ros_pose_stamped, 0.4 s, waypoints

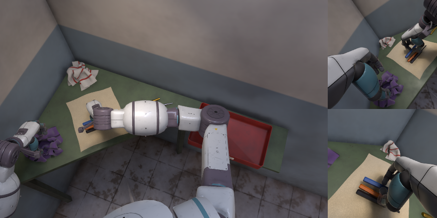R 735 13 36, 0 10 -99, 100 1 0, 0, tips 24 43 133, 27 71 135, 9 55 79. L 653 241 184, 0 0 -100, -94 34 0, 60, tips 21 -18 153, 30 -98 155, 6 -99 154. Base. Camera 111 -87 1286, 40 -16 -90, -38 -92 0
right_pose: {position: {x: 0.7351, y: 0.0129, z: 0.0356}, orientation: {x: -0.704, y: -0.709, z: -0.038, w: 0.035}}
right_gripper: {position: 0.0000}
right_thumb: {thumb_x: 0.0243, thumb_y: 0.0432, thumb_z: 0.1333}
right_index: {index_x: 0.0270, index_y: 0.0712, index_z: 0.1351}
right_middle: {middle_x: 0.0090, middle_y: 0.0552, middle_z: 0.0790}
left_pose: {position: {x: 0.6533, y: 0.2405, z: 0.1840}, orientation: {x: -0.575, y: 0.818, z: 0.002, w: 0.000}}
left_gripper: {position: 0.0599}
left_thumb: {thumb_x: 0.0215, thumb_y: -0.0181, thumb_z: 0.1532}
left_index: {index_x: 0.0296, index_y: -0.0980, index_z: 0.1545}
left_middle: {middle_x: 0.0060, middle_y: -0.0987, middle_z: 0.1545}
base: {forward: 0.0000, left: 0.0000, turn_left: 0.000}

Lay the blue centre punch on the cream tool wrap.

right_pose: {position: {x: 0.7353, y: 0.0134, z: 0.0346}, orientation: {x: -0.710, y: -0.703, z: -0.032, w: 0.027}}
right_thumb: {thumb_x: 0.0244, thumb_y: 0.0468, thumb_z: 0.1317}
right_index: {index_x: 0.0280, index_y: 0.0676, index_z: 0.1331}
right_middle: {middle_x: 0.0089, middle_y: 0.0552, middle_z: 0.0789}
left_pose: {position: {x: 0.6529, y: 0.2404, z: 0.1843}, orientation: {x: -0.575, y: 0.818, z: 0.002, w: 0.000}}
left_thumb: {thumb_x: 0.0213, thumb_y: -0.0188, thumb_z: 0.1532}
left_middle: {middle_x: 0.0060, middle_y: -0.0989, middle_z: 0.1544}
base: {forward: -0.0001, left: 0.0001, turn_left: 0.000}
